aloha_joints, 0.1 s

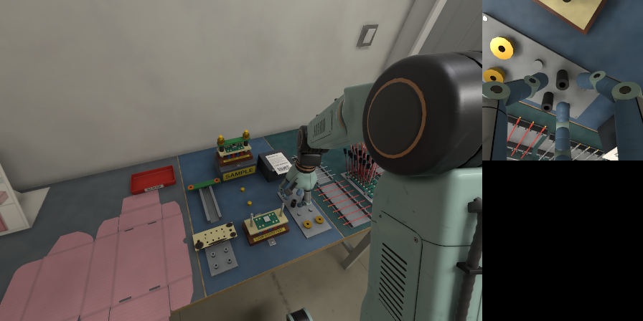R joints 20 13 112 6 45 -24, 395 -143 58, 1 0 -100, 100 1 1, 39, tips 0 -28 147, 24 13 147, -24 14 147. Torso joints 153. Base. Camera 61 181 611, 70 -26 -66, -34 -94 0
[0.344, 0.222, 1.950, 0.101, 0.781, -0.421, 0.27, 0.000, -0.028, 0.147, 0.024, 0.013, 0.147, -0.024, 0.014, 0.147, 0.153, 0.000, 0.000, 0.000]

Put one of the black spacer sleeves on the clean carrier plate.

[0.344, 0.223, 1.953, 0.101, 0.775, -0.421, 0.28, 0.000, -0.028, 0.147, 0.024, 0.013, 0.147, -0.024, 0.014, 0.147, 0.153, 0.000, 0.000, 0.000]
